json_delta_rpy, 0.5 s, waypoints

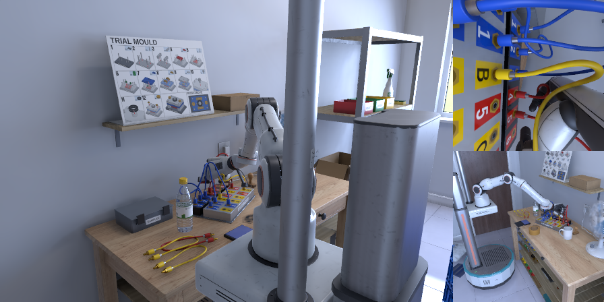R 780 -488 73, 59 -51 -63, 66 75 0, 23, tips 24 36 155, 24 98 156, 9 63 99, -14 56 92, -31 56 80. Base. Camera -336 634 641, 66 -71 -25, -74 -68 0

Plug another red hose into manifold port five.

{"arm": {"position": {"x": 0.3, "y": 0.0, "z": -0.9}, "rotation": {"roll": -0.1, "pitch": -0.1, "yaw": 0.3}, "grip": 0.22, "thumb": {"thumb_x": -0.9, "thumb_y": -4.4, "thumb_z": 0.0}, "index": {"index_x": -1.7, "index_y": 4.1, "index_z": 1.2}, "middle": {"middle_x": 0.0, "middle_y": -0.5, "middle_z": 6.5}, "ring": {"ring_x": 0.1, "ring_y": 0.2, "ring_z": 1.8}, "little": {"little_x": 0.8, "little_y": -0.1, "little_z": 3.5}}, "base": {"forward": 0.1, "left": 0.0, "turn_left": 0.0}}
